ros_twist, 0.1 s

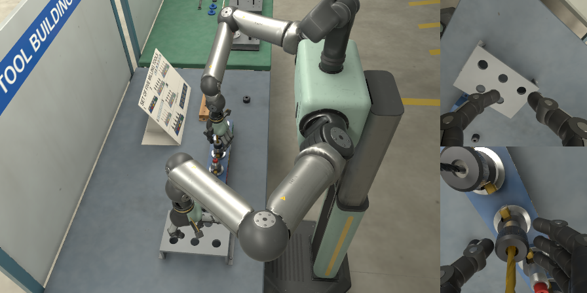R 420 -160 147, 1 1 -100, -91 42 0, 46, tips 0 -33 145, 23 31 147, 0 31 147, -23 31 146. L 453 351 316, 1 0 -100, 85 52 1, 32, tips 0 26 145, 23 -103 129, 0 -24 146, -23 -102 129. Base. Camera 259 891 1346, 9 -65 -75, -99 -9 -5

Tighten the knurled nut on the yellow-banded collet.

right_twist: {linear: {x: 0.000, y: 0.000, z: 0.000}, angular: {x: -0.04, y: -0.01, z: 2.08}}
right_gripper: {position: 0.046}
right_thumb: {thumb_x: 0.000, thumb_y: 0.000, thumb_z: 0.000}
right_index: {index_x: 0.000, index_y: 0.000, index_z: 0.000}
right_middle: {middle_x: 0.000, middle_y: 0.000, middle_z: 0.000}
right_ring: {ring_x: 0.000, ring_y: 0.000, ring_z: 0.000}
left_twist: {linear: {x: 0.000, y: 0.000, z: 0.000}, angular: {x: 0.00, y: 0.00, z: 0.00}}
left_gripper: {position: 0.032}
left_thumb: {thumb_x: 0.000, thumb_y: 0.000, thumb_z: 0.000}
left_index: {index_x: 0.000, index_y: 0.000, index_z: 0.000}
left_middle: {middle_x: 0.000, middle_y: 0.000, middle_z: 0.000}
left_ring: {ring_x: 0.000, ring_y: 0.000, ring_z: 0.000}
cmd_vel: {linear: {x: 0.000, y: 0.000}, angular: {z: 0.00}}
